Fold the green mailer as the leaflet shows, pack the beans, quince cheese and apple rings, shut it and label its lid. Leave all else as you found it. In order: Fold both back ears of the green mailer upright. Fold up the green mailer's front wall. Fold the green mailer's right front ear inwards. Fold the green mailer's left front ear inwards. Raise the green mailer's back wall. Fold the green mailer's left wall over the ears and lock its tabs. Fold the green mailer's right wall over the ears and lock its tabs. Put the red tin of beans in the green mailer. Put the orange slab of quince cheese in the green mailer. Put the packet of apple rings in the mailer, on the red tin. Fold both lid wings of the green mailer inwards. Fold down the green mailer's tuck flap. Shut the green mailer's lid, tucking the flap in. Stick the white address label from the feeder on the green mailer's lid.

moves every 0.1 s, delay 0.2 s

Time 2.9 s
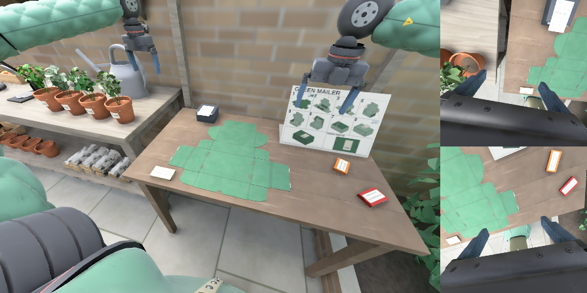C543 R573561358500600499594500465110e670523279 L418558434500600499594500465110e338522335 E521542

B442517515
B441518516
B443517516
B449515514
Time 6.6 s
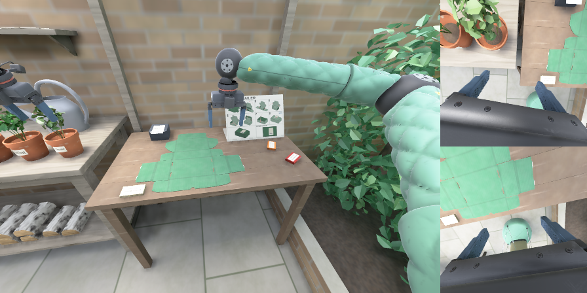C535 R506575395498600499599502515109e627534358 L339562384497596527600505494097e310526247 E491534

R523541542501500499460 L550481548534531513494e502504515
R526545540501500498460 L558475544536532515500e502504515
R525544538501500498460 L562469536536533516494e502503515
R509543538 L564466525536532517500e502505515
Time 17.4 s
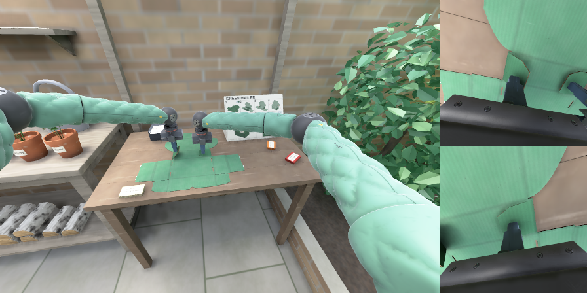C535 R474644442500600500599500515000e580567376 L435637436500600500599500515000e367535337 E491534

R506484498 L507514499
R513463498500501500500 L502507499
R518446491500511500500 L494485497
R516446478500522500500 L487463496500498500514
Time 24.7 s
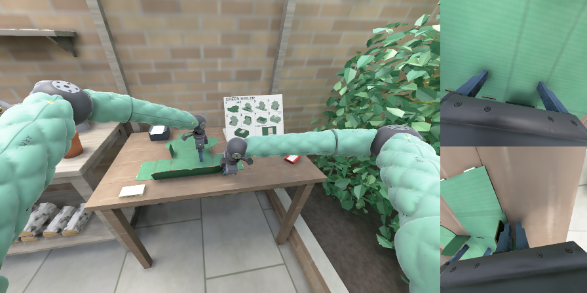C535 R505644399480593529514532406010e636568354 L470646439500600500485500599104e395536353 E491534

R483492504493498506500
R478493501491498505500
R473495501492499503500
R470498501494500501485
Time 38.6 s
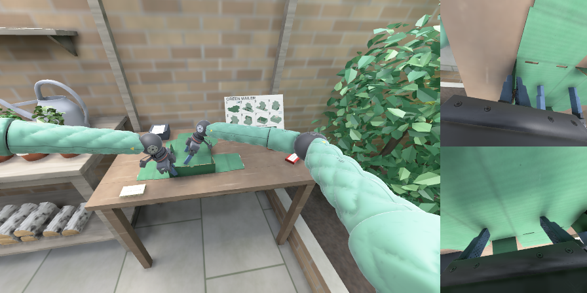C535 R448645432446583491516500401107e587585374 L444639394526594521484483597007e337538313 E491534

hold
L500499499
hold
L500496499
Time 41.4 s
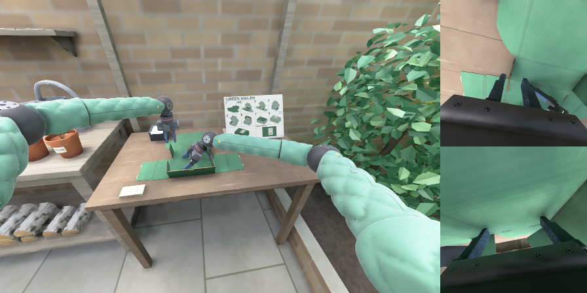C535 R447644417429569490515500401107e599595368 L427626444501599490599500515033e367545340 E491534

L499498499
hold
L499498500
hold
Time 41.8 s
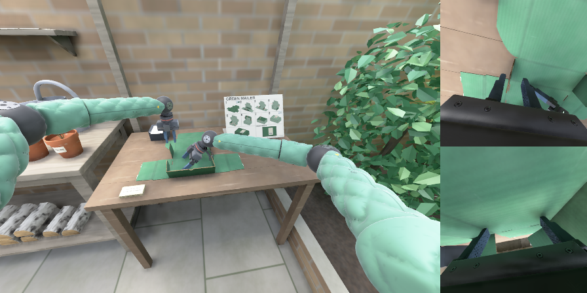C535 R447644417428569490514500401107e600595367 L427626444501599490599500515033e367545340 E491534

hold
L501517496492500499496
L502534493485499497484
L502541494482499497500
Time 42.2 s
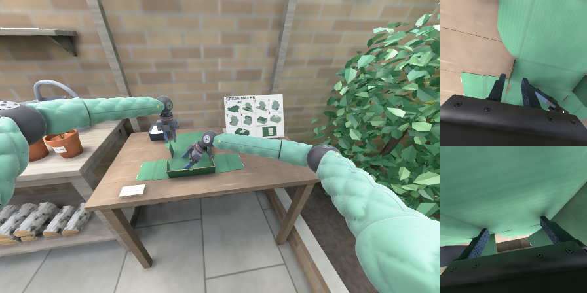C535 R447644417428569490514500401107e600596367 L427626444501599489599500515033e367545340 E491534

L500533496485500498482
L500522496490500499500
L501514496494500499500
R499517498 L500515496
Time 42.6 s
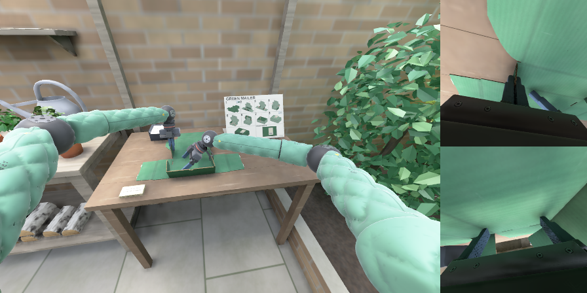C535 R447644417428569490514500401107e600596367 L427640443505594467599500516002e376557346 E491534

L500514496
L500510493
L501506489
L502501484
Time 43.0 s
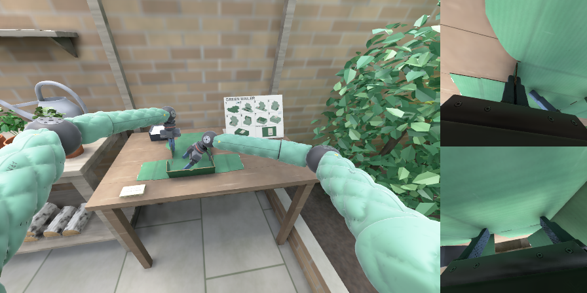C535 R447644417428569490514500401107e599596369 L427640444506593464599500515002e379559349 E491534

L503496480500500500500
L504494480510500502500e477488487
Re492504501 L503494483520501503500e467481480
L503495484526502504500
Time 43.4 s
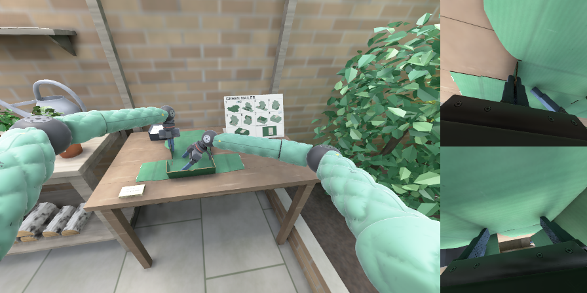C535 R447644416428569490514500401107e599595367 L428639439506594465599500517003e375557345 E491534

L502497484527501504500
L503499485527501504500
L503502485525501504500
L503505485525501504500
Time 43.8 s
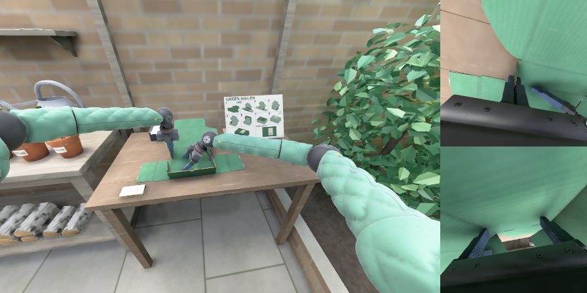C535 R447644417428569490515500401106e600595368 L428635435499600507599500517002e359547335 E491534

L503508485523501504500
L504513483514501502500
L504517481e495505496
L504521480e499507500
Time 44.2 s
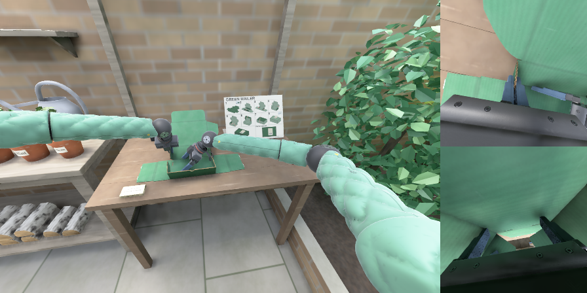C535 R447645417428569489515500401106e599595369 L429634432492590544599500517002e348542326 E491534

R502514501 L504522483
R511501502501500495500 L503520487
R521484503501500492500 L502518491
R529465504502500491500 L501516494
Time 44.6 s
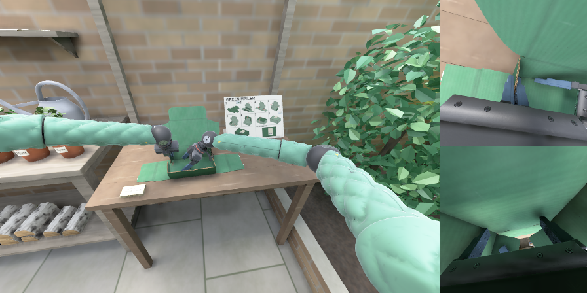C535 R447644417429570489515500401106e599596369 L430636426492588546599500517003e345543324 E491534

R534450502502500491496
R540449500503499489500e520455501
R544456499503498485487
R552472500504497478500
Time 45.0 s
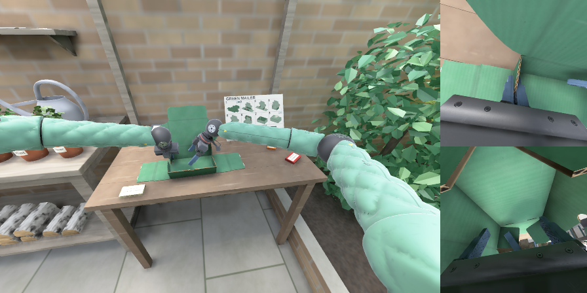C535 R460630417438578490515500401103e607584368 L431638423493589545599500516002e345543322 E491534

R557488499505496472494
R554496499506496472500
R544498499505497476500
R525500499503498486500
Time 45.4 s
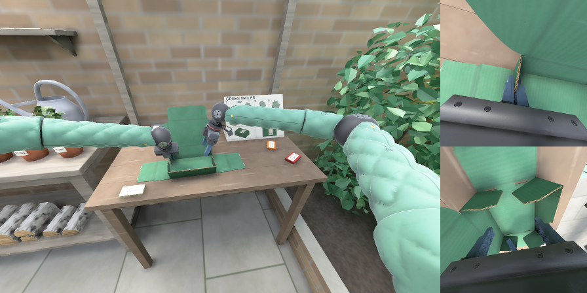C535 R481620417466594495520501402086e614564367 L431638423493589545599500516002e344543322 E491534

R509500499501499494500
hold
hold
hold
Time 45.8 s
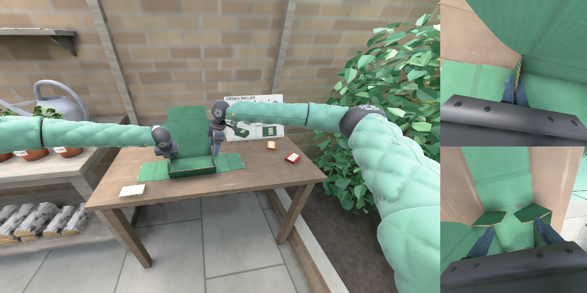C535 R490620417483598498522502403086e615557367 L431638423493589545599500516002e344543322 E491534

hold
R499500499
hold
R499500500
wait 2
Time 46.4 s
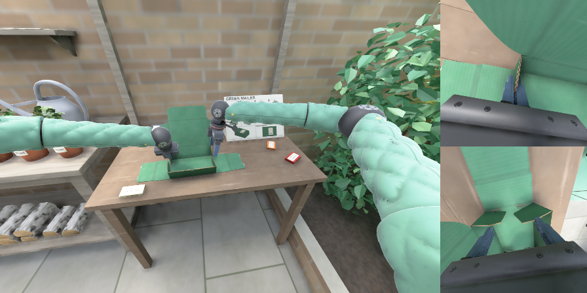C535 R490620417483599498522501403086e615557367 L431638423493589545599500516002e344543322 E491534

hold
R475500498497501514510e495518502
R450501498494502527519e491537503
R437508497492502532500e487550503
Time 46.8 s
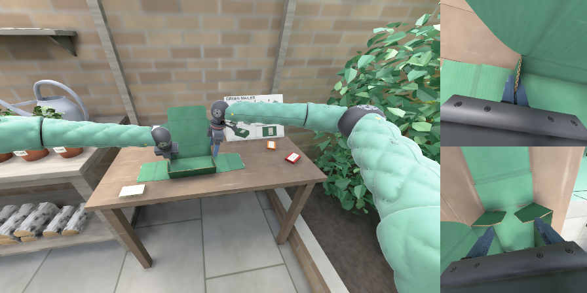C535 R489620417481598497522501403086e614557367 L431638423493589545599500516002e344543322 E491534

R435517497493502531500
R442528496495502524500
R450540495496501517500
R460539494498500511500
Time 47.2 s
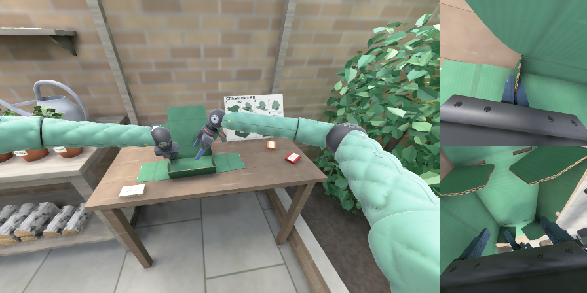C535 R464625416442581489519500402105e610573368 L431638423493589545599500516002e344543322 E491534

R470532495499500508500
R483522497
R494514498
R499509500
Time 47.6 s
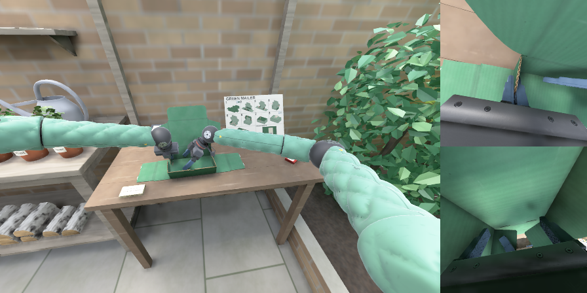C535 R450639415432572487519500402105e601591368 L431638423493589545599500516002e345543322 E491534

R501510500 L500509499498501500528
R501512500
R501517499 L500503500
R501518499 L501478500500500500500
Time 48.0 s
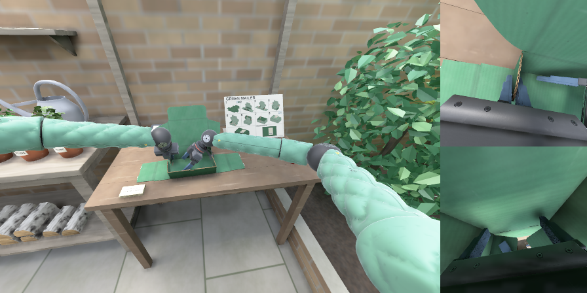C535 R448644415431571487519500402105e600594368 L430640423493590544599500516019e345543322 E491534

L501459501
L499450509496499499500
L498453517492498499504e512479507
Re492505501 L497467525490498498500
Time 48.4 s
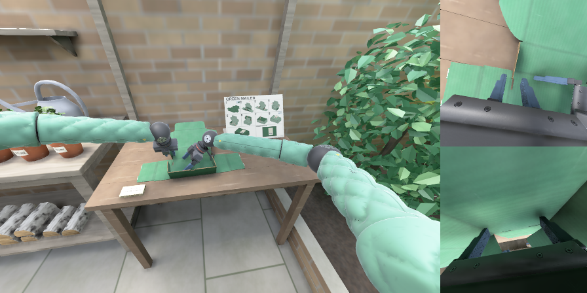C535 R448644415429569486519500402105e600596368 L431630424493590543599500516030e344541321 E491534

L497480527489498498500
L498492518493499499500
hold
hold
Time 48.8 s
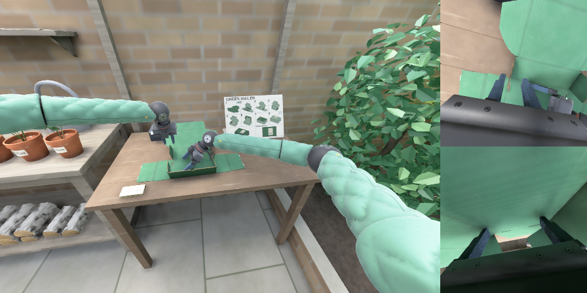C535 R448644416429569486519500402105e600595368 L429618434495595529598500519034e349534325 E491534

hold
hold
hold
hold
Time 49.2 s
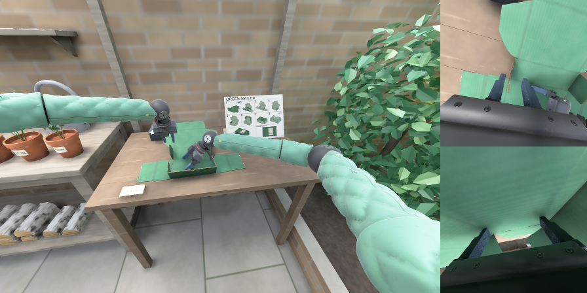C535 R448644415429569486519500402105e600595368 L429618434495595529598500518034e351534326 E491534

hold
hold
L500500500
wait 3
L500512503485500498497
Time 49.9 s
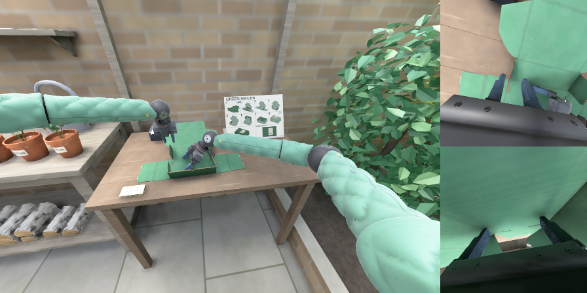C535 R448644415429569486519500402105e600595368 L429618434495595529598500518034e351534326 E491534

L499524506470500495500
L500531508463500493500
L500530507464500493487
L501529502473500495500
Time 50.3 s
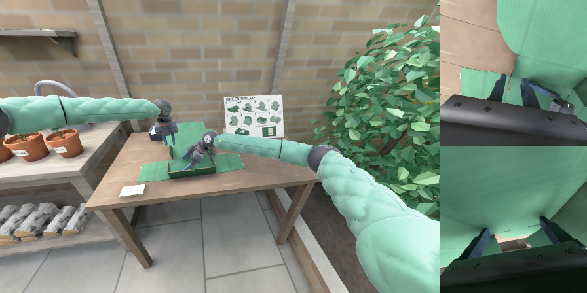C535 R448644416429569486519500402105e600596368 L428625436499600502598500518031e356539332 E491534

L501528497481500496482
L500521495489500498500
L502514495494501499500
hold
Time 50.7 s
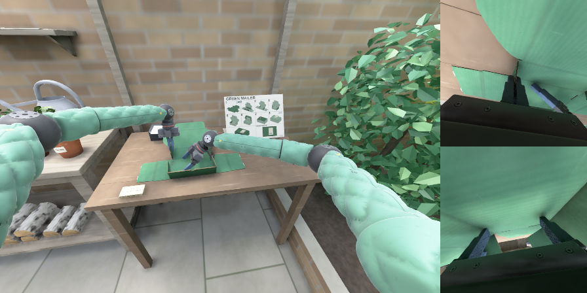C535 R448644415429569486519500402105e600595367 L428636437507594466598499519002e371553343 E491534

L502513493501500501500
L503510490511500502500
L503507486522500504500e468487481
L503506483528501505500e462481475
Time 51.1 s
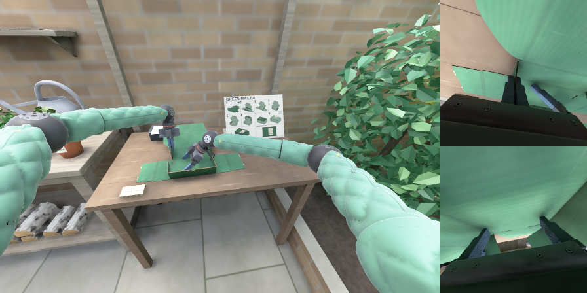C535 R448644415429569486519500402105e600595368 L428636438506594466598501519002e374554345 E491534

L503506483527501504500e467484476
L504508484526501504500e472489478
L504509485526501504500
L504511485526501505500
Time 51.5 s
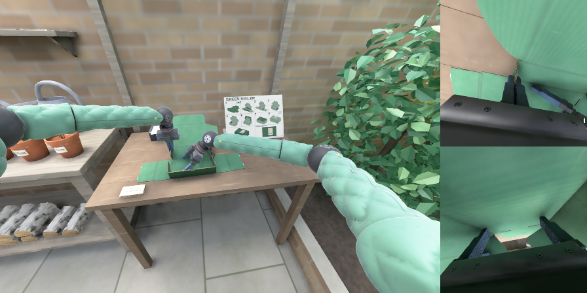C535 R448644416429569486519500402105e600596368 L429634434498600506598500519002e359544335 E491534

L504513485524501504500
L504517483514501502500
L505521482
L505523482
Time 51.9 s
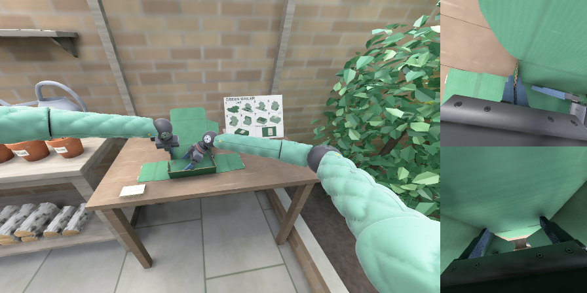C535 R448644416429569486519500402105e600596369 L430633430491590543598501519002e349539327 E491534

R502516498 L504522485
R511502499501500495500 L503520488
R521485500502500493500 L503518492
R527466501502500491500
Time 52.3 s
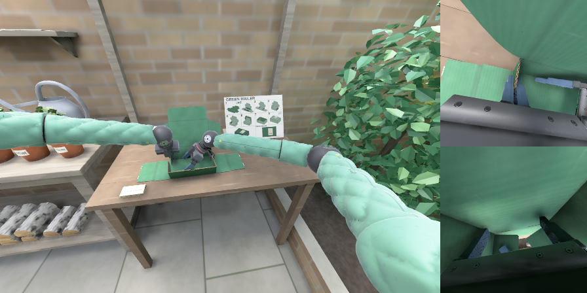C535 R449644416429570486519500402105e600596369 L431636424491589545598500519003e346540325 E491534

R532450502502500491497e517459503 L502511497
R538450502502500488500e517455502 L501510498
R544456502503499485500e517455500
R551472501505497478490e512457500
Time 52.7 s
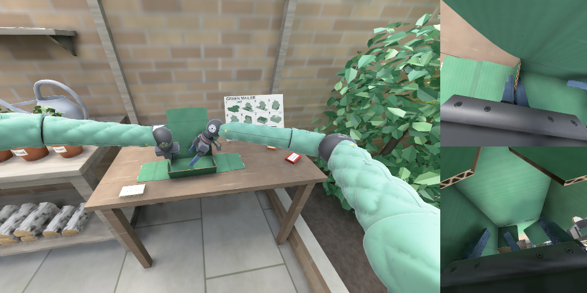C535 R461630416438578489518500402102e607583368 L431638421491589544598500519002e346541323 E491534

R557488501507496472484e508456500
R552497500506496473500
R542499500505497478500
R526500500503498486500
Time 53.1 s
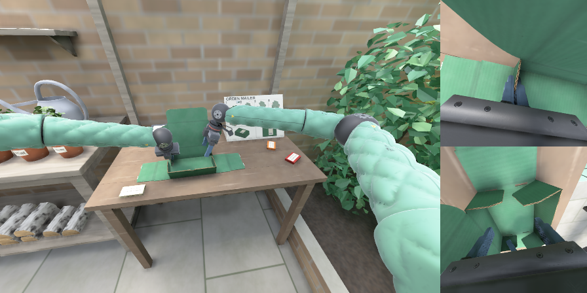C535 R482621417467594494522502403086e614564367 L431638422491589544598500519002e346541323 E491534

hold
hold
R500500499
R500501499500500500497 L501510498
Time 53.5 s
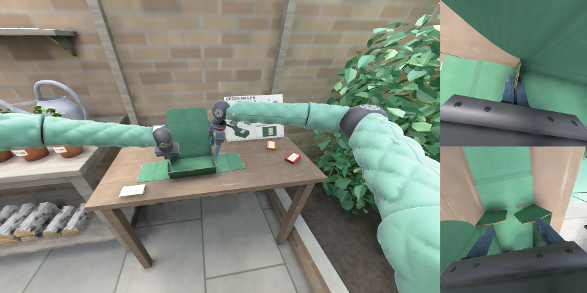C535 R491620417483598497525502403086e616556367 L431638422491589544598500519002e346541323 E491534

R500509500 L502511496
R500516501500500500489 L502513494
R500518503
R499514504500499500496
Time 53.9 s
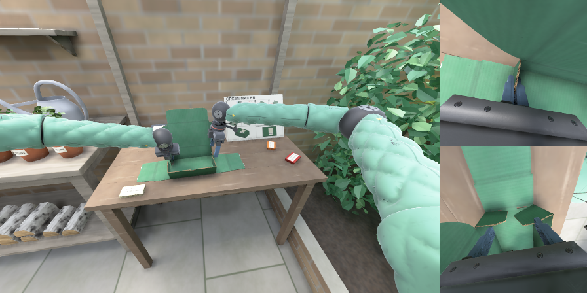C535 R491623417483598497525501403074e615557367 L431638421491589545598500519002e346541323 E491534

R496511504
R494508503500500500500 L501509498498500499522
R493508502
R493510502 L501505498
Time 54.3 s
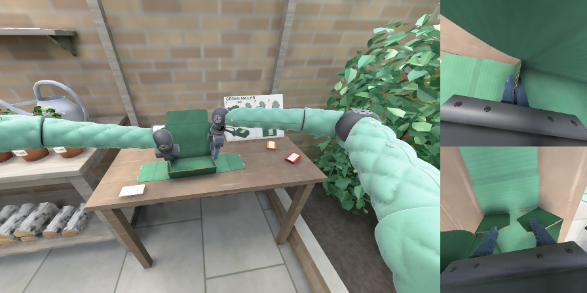C535 R490628419483598497526502403068e614560368 L432639420491589544598500519002e345541322 E491534

R494511501 L502485495496501498500
R495512499 L500460489494502497496e496479492
L491450482491502496500
L479454478488501496488
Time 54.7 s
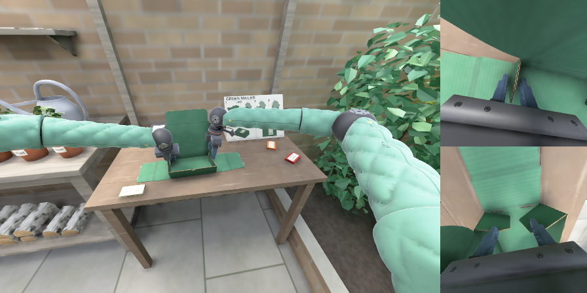C535 R487629420482598499525504403068e612561368 L432637419493591541598499519024e345541322 E491534

L461472478485500496500
L447492479483500496494
L438505479483500496500e477510474
L441509480484500497495
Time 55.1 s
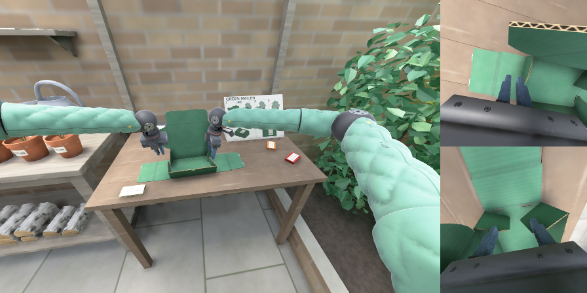C535 R486629420481598500525505403068e611561369 L420622411499597524598497518003e337533312 E491534

L447519483487500499500
L456530486490500501500
L469535491495500502500
L482531495498500503500e502513506
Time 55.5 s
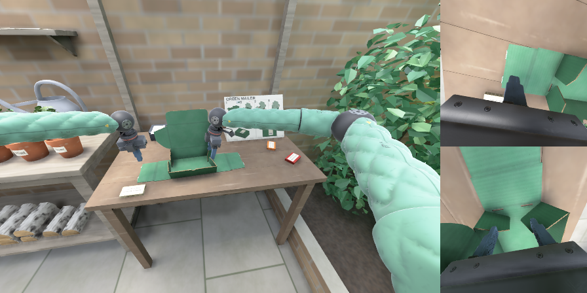C535 R487629420481598500525505403068e612561369 L397628403503600503598497518000e328537301 E491534

L492519498e503507506
Le504504507
L500499499
hold
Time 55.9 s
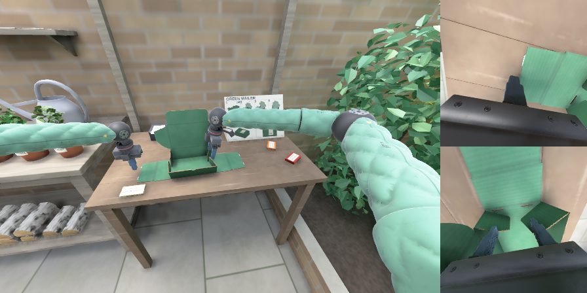C535 R487629420481598500525505403068e612561369 L390639401500600500598500518000e327542300 E491534

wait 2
L502498500
hold
L502498499
hold
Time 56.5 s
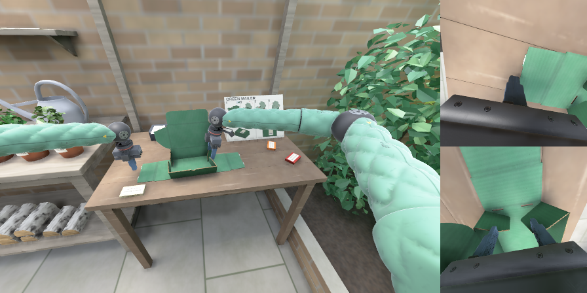C535 R487629420481598500525505403068e612561369 L389639401500600500598500518000e327542299 E491534

hold
hold
L502510499500499500500
L502519499500498500500
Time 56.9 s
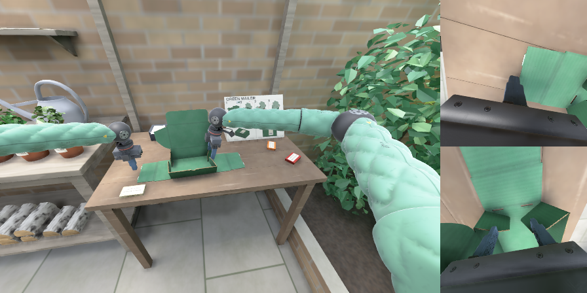C535 R487629420481598500525505403068e612561369 L390639401500600500598500518000e327542299 E491534

L503520499
L504512500
L507506500
L510500501
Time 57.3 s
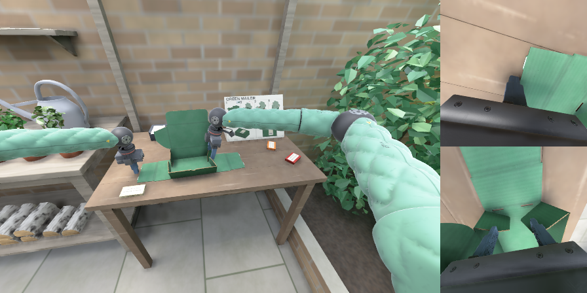C535 R487629420481598500525505403068e612561369 L390646401500600500598500520000e327545301 E491534

R502511498 L510497501
R503511498 L509494501500500499500e506498508
R504511497 L509489502501500494500
R504511496 L509486502503500489500
